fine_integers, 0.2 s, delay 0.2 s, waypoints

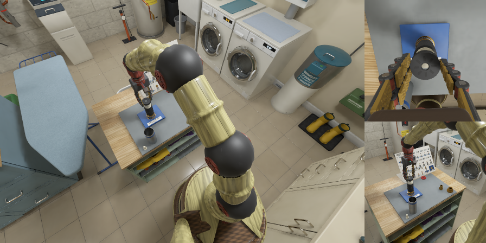R 638 296 1010, 1 0 -100, 42 -91 0, 52. Camera 44 183 1732, 48 -10 -87, -19 -98 0
63806,29617,101015,30689,6697,133,5200

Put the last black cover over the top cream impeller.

63956,29591,99495,30695,6698,141,4272
